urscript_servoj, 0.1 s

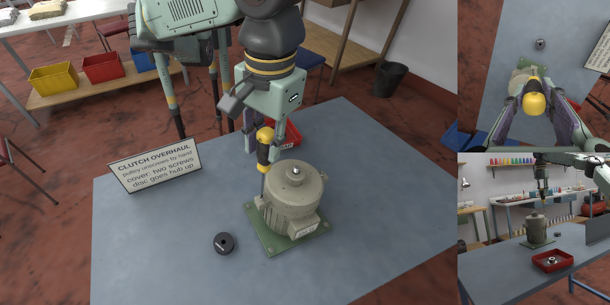R joints 31 121 -90 55 -64 107 94, 824 3 335, 0 0 -100, -91 -41 0, 31. Torso joints 616. Base. Camera 1074 -124 628, -66 16 -74, 32 95 -8
servoj([0.5381, 2.1070, -1.5634, 0.9569, -1.1225, 1.8737, 1.6385])
rq_move(189)
set_torso([0.616])
set_base([0.000, 0.000, 0.0000])

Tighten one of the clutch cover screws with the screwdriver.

servoj([0.5404, 2.0807, -1.5130, 0.9576, -1.1691, 1.8978, 1.1376])
rq_move(209)
